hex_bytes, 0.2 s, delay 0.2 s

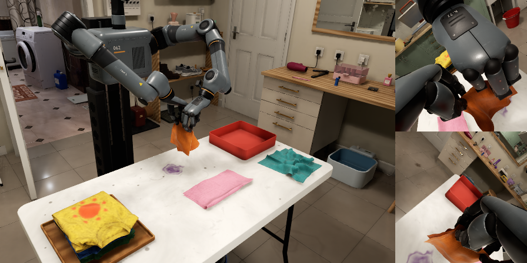R -68 522 1180, 6 100 -7, 73 0 69, 0, tips 17 45 121, 25 59 124, 6 56 124, -14 42 57. L -11 519 1123, -3 100 3, 72 0 70, 0, tips 18 -44 120, 25 -60 124, 6 -59 123, -14 -43 56. Base. Camera 735, 2 43 90, 100 -4 0

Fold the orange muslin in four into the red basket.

8008037F9800800800FED800800800800800800800800800800800800800800800800800800FFF800800800800800800800800800800800800800800800
